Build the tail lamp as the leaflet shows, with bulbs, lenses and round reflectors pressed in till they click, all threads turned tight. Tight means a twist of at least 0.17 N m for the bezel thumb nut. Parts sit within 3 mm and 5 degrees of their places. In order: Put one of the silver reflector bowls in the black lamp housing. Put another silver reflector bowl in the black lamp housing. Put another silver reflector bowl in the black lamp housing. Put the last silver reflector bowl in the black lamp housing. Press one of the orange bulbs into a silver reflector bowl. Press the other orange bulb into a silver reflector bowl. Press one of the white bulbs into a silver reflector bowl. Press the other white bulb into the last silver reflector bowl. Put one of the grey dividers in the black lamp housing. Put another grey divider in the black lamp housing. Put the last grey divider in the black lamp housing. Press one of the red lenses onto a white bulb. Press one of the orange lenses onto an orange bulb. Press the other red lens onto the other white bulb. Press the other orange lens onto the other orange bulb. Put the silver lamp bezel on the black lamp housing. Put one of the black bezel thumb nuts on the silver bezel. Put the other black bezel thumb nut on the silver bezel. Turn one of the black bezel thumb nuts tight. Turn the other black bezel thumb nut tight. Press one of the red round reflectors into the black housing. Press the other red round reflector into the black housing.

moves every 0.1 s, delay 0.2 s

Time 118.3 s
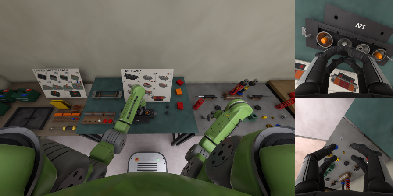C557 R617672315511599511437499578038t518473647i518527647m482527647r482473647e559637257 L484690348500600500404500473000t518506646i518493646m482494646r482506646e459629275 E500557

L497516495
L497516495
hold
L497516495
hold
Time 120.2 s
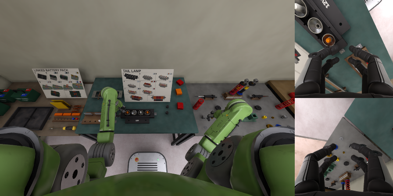C557 R617672315511599511437499578038t518473647i518527647m482527647r482473647e559636257 L440681336500600500441500420024t518520647i518480647m482480646r482520646e448628259 E500557

L439497484500474501500e489499504
L446498486500477501500e489498506
L454501489499481501500e489499507
L466505492499486501500e491501506
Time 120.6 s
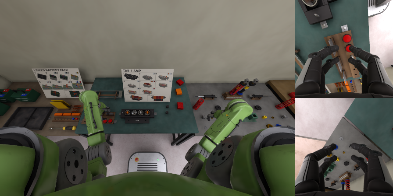C557 R617671315511599511437498578038t518473647i518527647m482527647r482473647e559636257 L414680329500600500477501403024t518520647i518480647m482480646r482520646e444628259 E500557

L478508494500491501500
L489508496
L496505498500498501500
L499502499
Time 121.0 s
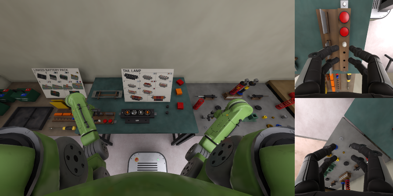C557 R617671315511599511437499578038t518473647i518527647m482527647r482473647e560636257 L399681325500600500499500400024t518520647i518480647m482480646r482520646e440627261 E500557

hold
hold
hold
hold
